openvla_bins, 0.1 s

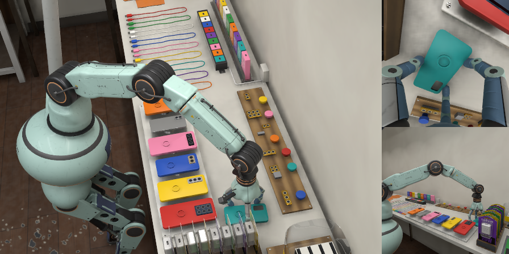R 174 263 1741, 5 70 71, -8 -71 70, 83, tips 0 -55 147, 40 25 146, -40 25 146. Base. Camera 1458, -6 -70 -72

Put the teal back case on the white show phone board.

123 116 125 128 128 128 123 128 128 128 128 128 128 128 128 128 128 128 128
